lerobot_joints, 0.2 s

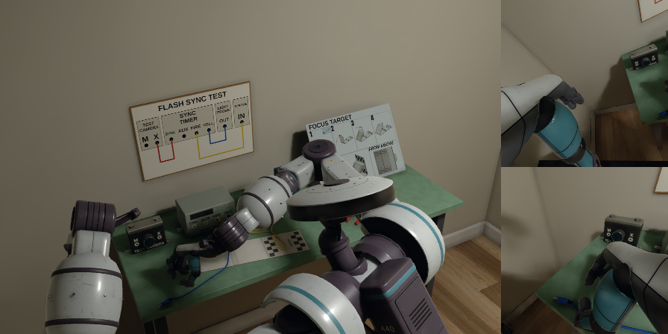R joints 128 30 -99 124 -140 63 -56, 654 152 54, 3 55 -83, 100 -5 0, 11, tips 24 36 133, 26 81 135, 9 54 93. L joints 110 79 -35 120 84 -98 37, 592 424 325, 0 0 -100, -100 0 0, 119, tips 22 14 152, 30 -130 154, 6 -130 154. Torso joints 293. Base. Camera -387 816 1162, 62 -61 -50, -72 -69 -6
{"right_j1.pos": 127.6, "right_j2.pos": 30.2, "right_j3.pos": -99.5, "right_j4.pos": 124.3, "right_j5.pos": -140.5, "right_j6.pos": 62.9, "right_j7.pos": -56.4, "right_grip.pos": 10, "right_thumb_x.pos": 23.7, "right_thumb_y.pos": 35.7, "right_thumb_z.pos": 133.2, "right_index_x.pos": 26.1, "right_index_y.pos": 80.7, "right_index_z.pos": 135.0, "right_middle_x.pos": 9.0, "right_middle_y.pos": 54.4, "right_middle_z.pos": 92.5, "left_j1.pos": 110.3, "left_j2.pos": 79.2, "left_j3.pos": -34.5, "left_j4.pos": 120.5, "left_j5.pos": 84.5, "left_j6.pos": -97.5, "left_j7.pos": 36.6, "left_grip.pos": 100, "left_thumb_x.pos": 21.5, "left_thumb_y.pos": 13.7, "left_thumb_z.pos": 151.9, "left_index_x.pos": 29.9, "left_index_y.pos": -129.7, "left_index_z.pos": 153.6, "left_middle_x.pos": 5.8, "left_middle_y.pos": -130.2, "left_middle_z.pos": 154.5, "t1.pos": 293.2, "forward.pos": 0.0, "left.pos": 0.0, "turn_left.pos": 0.0}

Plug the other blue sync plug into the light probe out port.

{"right_j1.pos": 125.7, "right_j2.pos": 26.6, "right_j3.pos": -99.6, "right_j4.pos": 121.8, "right_j5.pos": -142.4, "right_j6.pos": 63.7, "right_j7.pos": -55.2, "right_grip.pos": 10, "right_thumb_x.pos": 23.8, "right_thumb_y.pos": 35.5, "right_thumb_z.pos": 133.3, "right_index_x.pos": 25.4, "right_index_y.pos": 81.1, "right_index_z.pos": 135.0, "right_middle_x.pos": 9.0, "right_middle_y.pos": 54.6, "right_middle_z.pos": 92.4, "left_j1.pos": 110.2, "left_j2.pos": 79.2, "left_j3.pos": -34.5, "left_j4.pos": 120.4, "left_j5.pos": 84.5, "left_j6.pos": -97.4, "left_j7.pos": 36.5, "left_grip.pos": 100, "left_thumb_x.pos": 21.5, "left_thumb_y.pos": 13.7, "left_thumb_z.pos": 151.9, "left_index_x.pos": 29.9, "left_index_y.pos": -129.7, "left_index_z.pos": 153.6, "left_middle_x.pos": 5.8, "left_middle_y.pos": -130.2, "left_middle_z.pos": 154.5, "t1.pos": 293.2, "forward.pos": 0.2, "left.pos": -0.1, "turn_left.pos": 0.0}
